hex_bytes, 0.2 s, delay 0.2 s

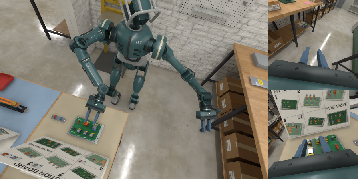R -161 788 269, -28 37 -88, -96 -1 30, 42. L 559 767 242, 11 55 -83, -99 -1 -14, 27. Base. Camera 888, 11 83 55, 99 -13 0

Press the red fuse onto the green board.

886A2B7D47EC7358189EB800800800800800800C19800800800
